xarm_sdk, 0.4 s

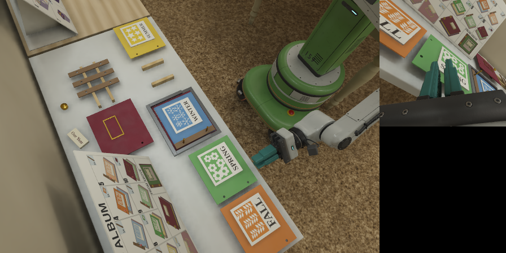R 736 351 61, 98 -1 -21, 16 -63 76, 12. Base. Camera 1069 420 773, -26 -34 -90, -87 50 6
arm.set_servo_cartesian([736.5, 350.7, 60.8, 105.7, -37.8, 79.7])
arm.set_gripper_position(107)
base.move(0.0, 0.0, 0.0)

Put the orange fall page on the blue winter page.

arm.set_servo_cartesian([725.5, 432.9, 49.6, 102.7, -20.9, 85.3])
base.move(0.0, -0.1, 0.0)
